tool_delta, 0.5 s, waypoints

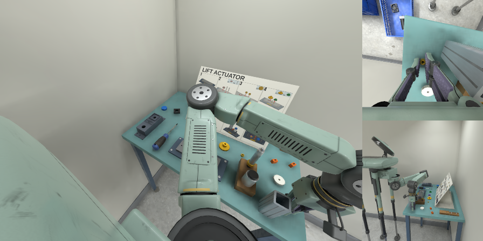R 348 468 93, 0 100 0, -92 0 38, 11. Base. Camera 486, 0 68 73, 100 0 0

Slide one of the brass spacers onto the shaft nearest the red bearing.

R498508407499500500489 B500500500
